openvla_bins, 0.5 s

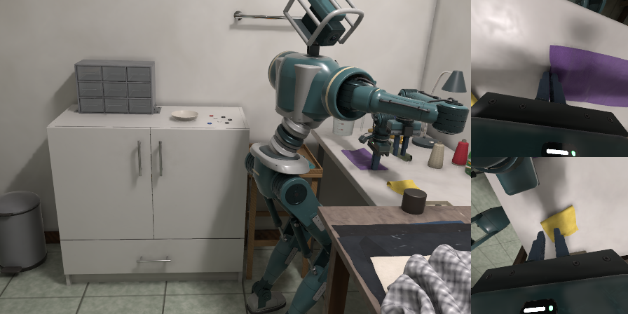R 613 -17 1613, -3 94 35, 100 1 8, 19. L 576 40 1788, -5 89 44, -10 -45 89, 5. Base. Camera 1416, 4 -94 -35

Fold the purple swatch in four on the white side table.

128 128 128 128 128 128 43 128 115 125 123 128 127 10 128 128 128
